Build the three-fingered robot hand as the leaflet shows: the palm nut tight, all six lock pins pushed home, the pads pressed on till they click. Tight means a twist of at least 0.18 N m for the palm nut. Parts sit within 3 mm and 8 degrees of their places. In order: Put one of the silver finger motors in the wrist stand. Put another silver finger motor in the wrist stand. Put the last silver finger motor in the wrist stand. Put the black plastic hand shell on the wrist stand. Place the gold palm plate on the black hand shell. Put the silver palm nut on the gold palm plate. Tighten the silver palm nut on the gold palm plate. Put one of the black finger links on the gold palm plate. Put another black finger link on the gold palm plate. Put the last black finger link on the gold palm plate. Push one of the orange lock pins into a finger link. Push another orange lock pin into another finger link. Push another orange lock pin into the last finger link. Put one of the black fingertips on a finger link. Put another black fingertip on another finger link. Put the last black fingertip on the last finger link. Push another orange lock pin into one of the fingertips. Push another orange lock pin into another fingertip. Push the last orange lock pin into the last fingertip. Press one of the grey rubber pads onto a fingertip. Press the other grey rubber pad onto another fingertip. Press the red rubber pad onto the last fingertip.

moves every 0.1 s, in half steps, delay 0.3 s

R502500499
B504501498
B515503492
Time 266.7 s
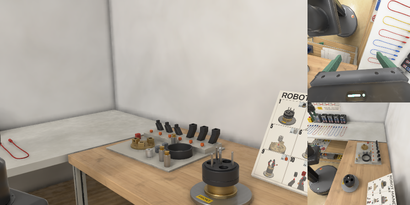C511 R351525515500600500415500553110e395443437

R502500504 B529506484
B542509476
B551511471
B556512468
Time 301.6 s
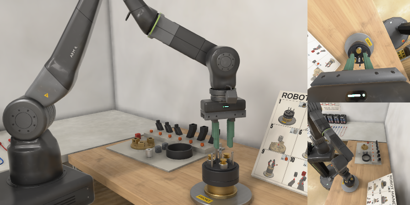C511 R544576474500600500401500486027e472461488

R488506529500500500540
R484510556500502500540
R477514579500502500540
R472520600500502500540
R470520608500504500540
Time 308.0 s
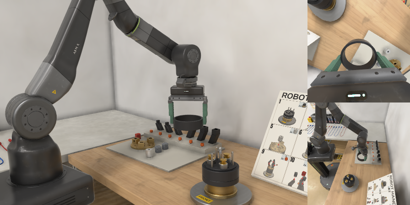C511 R529574535500600501405500530102e459458513

R528488384499528498500
R527490385498528501500
R527492390498526501500
R527496394499522498500
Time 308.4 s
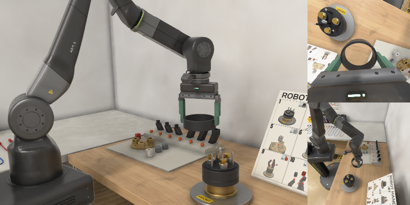C511 R535570514500600501412500548102e460457505

R522502408499518498500
R517508428500514500500
R510512454498508501500
R503514476
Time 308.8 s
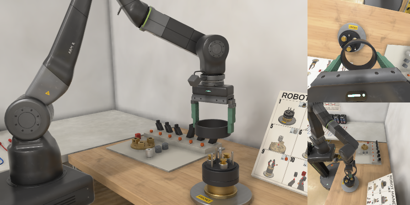C511 R542570487500600501424499565102e466458493

R500512491499500498500
hold
hold
hold
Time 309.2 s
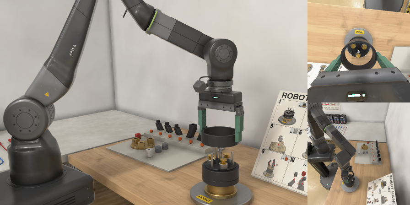C511 R544573481500600500426500567102e469460490

hold
hold
R496498502
hold
R496498502
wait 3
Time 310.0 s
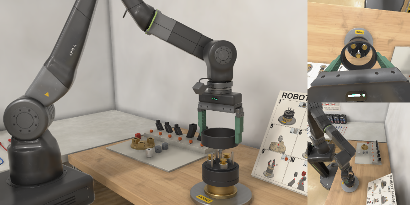C511 R543573481500600500426500567102e469460490

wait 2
R498508501
R500518500
R500528500502500499500
R498534501
R496532502
R498528501
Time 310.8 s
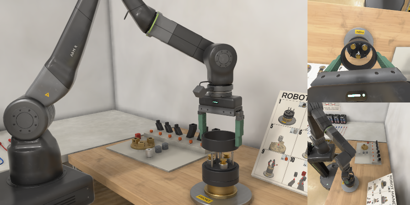C511 R544577481500600501426499567102e471461490

R497526499
R497528499
R497524499
R497520499
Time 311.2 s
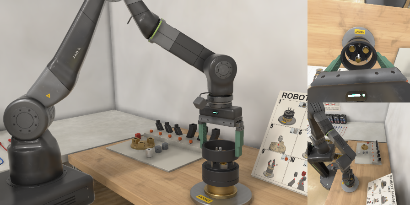C511 R544584481500600501426499567102e475464491

R496514500
R498510501
R498504501
hold
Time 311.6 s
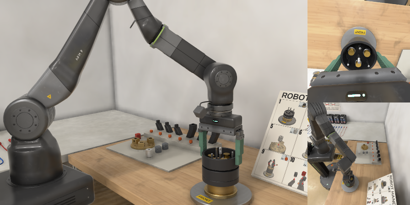C511 R544589481500600501426499567102e477466491

hold
R498502501500500500510
hold
hold
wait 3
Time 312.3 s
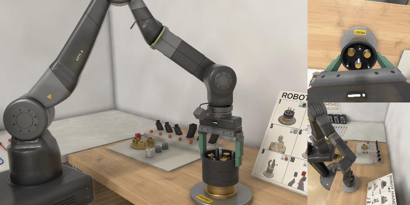C511 R544589481500600500426500567102e478466491

R496490500
R497478499
R497460499
R498442501
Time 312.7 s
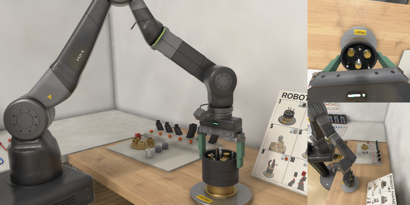C511 R544590481500600500426500567110e478466491

R496440505
R491450509
R484464526500496500500
R474480549500492500500
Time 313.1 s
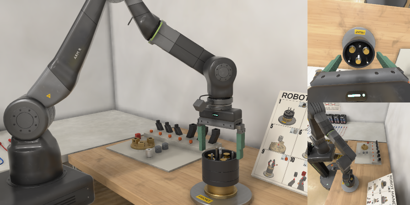C511 R544580481500600500426500567110e472462491

R460494572500486500500
R451508593500480500500
R445516602500476500500
R444520605500476500500
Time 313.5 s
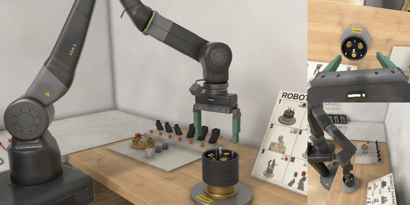C511 R540574489500600500423500564110e465458495

R445520604503474501500
R444520605503472501500
R443522603500472500500
R444522605500470500500
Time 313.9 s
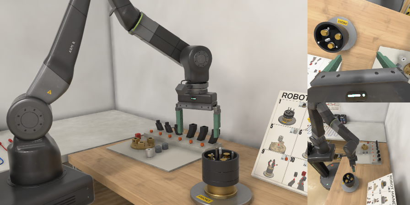C511 R530577508501600500414501551110e461456502

R444522605501470502500
R445520604503470501500
R445522602502470499500
R445522602500470500500
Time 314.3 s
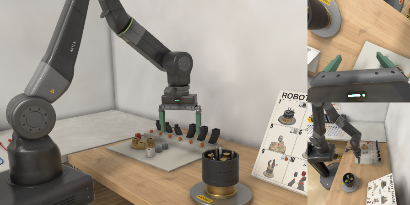C511 R518582531500600500405500532110e456457513

R445522604501472502500
R445520604503472501500
R445522604502472499500
R445522602500474500500
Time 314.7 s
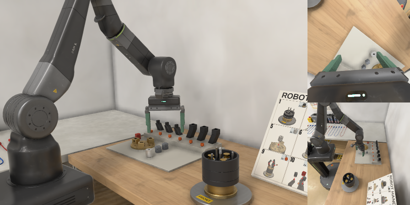C511 R506587554500600499400500509110e452459525

R446522602501476502500
R450524595503478501500
R458526580502482499500
R468528561502488499500
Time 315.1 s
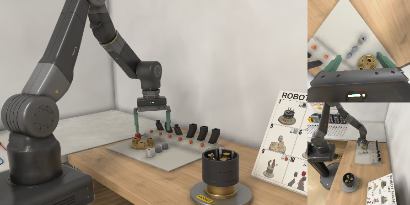C511 R494592577500600499401500488110e447464538

R480526540501494502500
R489522519
R496516505
R499506498502500499500
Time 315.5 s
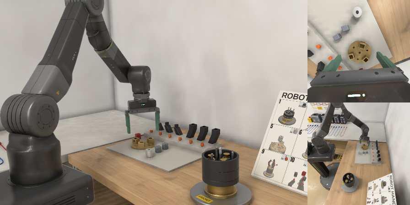C511 R485598595500600500403500475110e443470549

R499500498
hold
hold
hold
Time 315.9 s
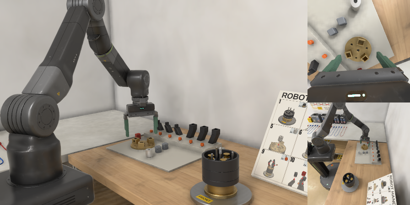C511 R483602598500600500403500474110e443473552

R501498497
R503498496
R503498496
hold
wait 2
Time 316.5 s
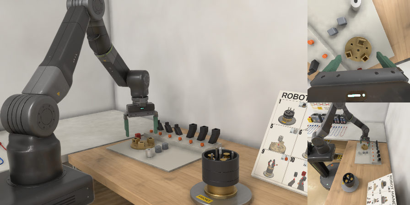C511 R483602598500600500403500474110e444473552

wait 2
R500512496500498500500
R500526496
R500538496
R499544498
R499536498
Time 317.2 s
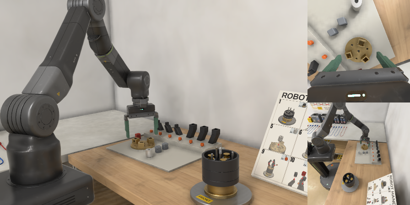C511 R484604597500600500404500474110e444473553

R499524498
R499512498
hold
hold
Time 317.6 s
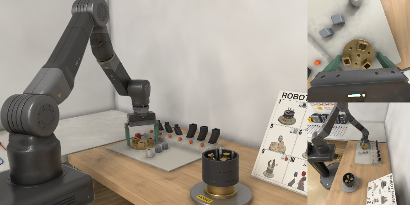C511 R484613597500600500404500473110e446479557

hold
R501498497500500500460
R501498497500500500460
R499498498500500500460
hold
R499498498500500500460
R499498498500500500490
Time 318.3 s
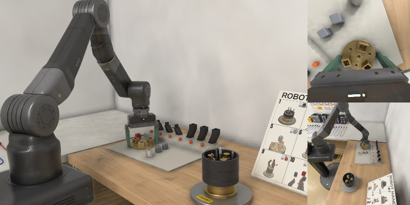C511 R484613597500600500404500473103e446479558

R499490498500500500490
R499478498500500500490
R500460496
R502442495
R507440483500504500500
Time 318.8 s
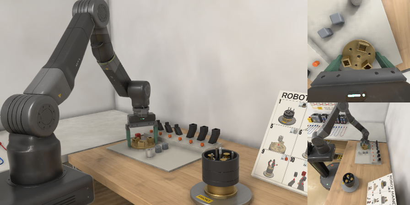C511 R484611597500600500404500473103e446478557

R518448464500512500500
R530456440500522500500
R544460415500534500500
R551464398500542500500
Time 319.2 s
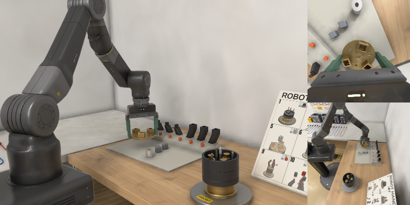C511 R485600593500600500403500477103e444471549

R553468392500546500500
R553472392500550500500
R555472393500554500500
R555472393499554498500
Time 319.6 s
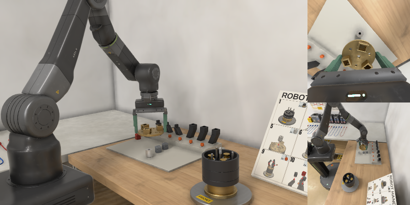C511 R496592573500600500400500507103e449463536

R554472391497556499500
R553472392498558501500
R553472392500558500500
R554472391499558498500
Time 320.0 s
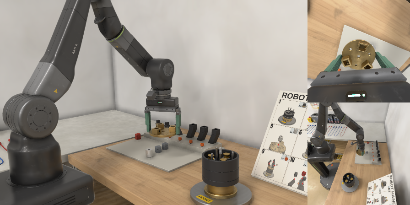C511 R508587550500600500411500547103e453459522

R554472391497556499500
R554472391498556501500
R554472394500556500500
R553472392499552498500
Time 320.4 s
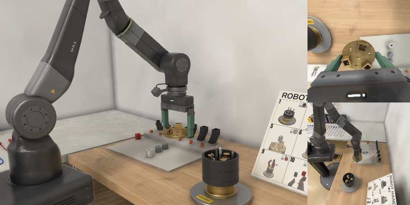C511 R520581527500600500439499580103e457457510

R553472392497550499500
R552474395497548499500
R550478400499542498500
R543484413500534500500
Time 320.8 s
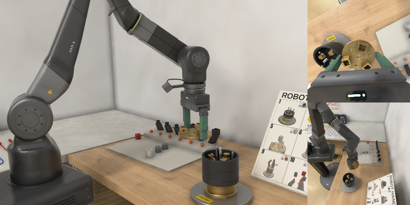C511 R531576506500600501471499596103e461456502

R532494432500524500500
R522502455499514498500
R512510476
R503510489
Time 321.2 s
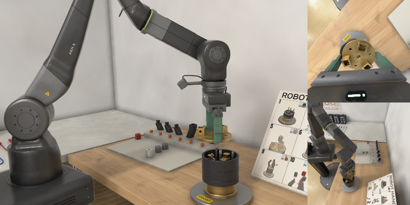C511 R542573484499600501502499600103e468459492

hold
R497498499
hold
hold
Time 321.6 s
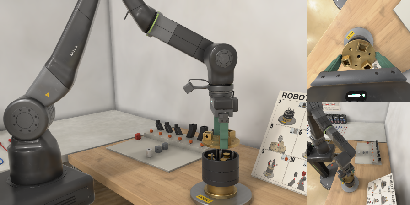C511 R544575481500600500504500600103e470461490

hold
hold
R495496503
hold
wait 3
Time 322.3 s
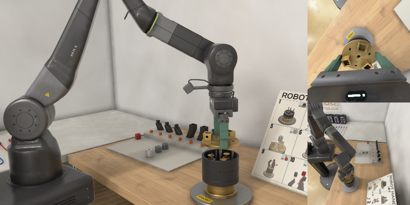C511 R544575481500600500504500600103e470461490

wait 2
R497506499
R497514499
R497516499
R497516499
R496520500
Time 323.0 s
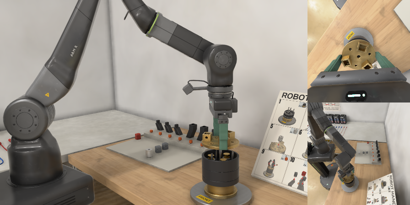C511 R544577481500600500504500600103e471461490

R496524502
R498520501
R497516499
hold
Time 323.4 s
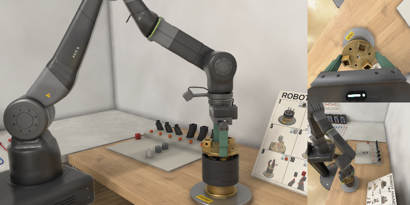C511 R544582481500600500504500600103e473463491

hold
hold
R496502500501500502510
hold
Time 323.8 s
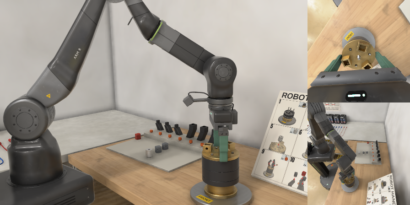C511 R544584481500600500504500600103e475464491

hold
R497502499500500500500
R498498501
R498488501
R498478501
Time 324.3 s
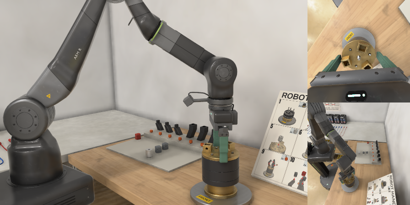C511 R544584481499600500504500600110e475464491

R497466499
R496460500
R497466499
R498478501
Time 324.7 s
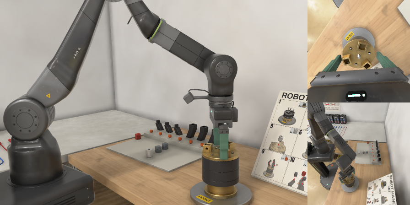C511 R544580481500600500504500600110e473462491

R498490501
hold
hold
R491490509500498500460
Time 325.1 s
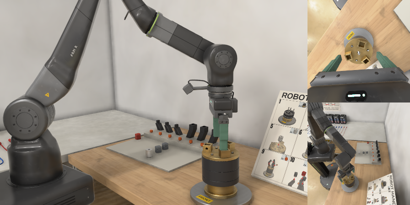C511 R544575481500600500504500600110e470461490

R482482523500492500460
R468476548500476500460
R455478570500460500500
R443484585500444500460
R437490593500436500469
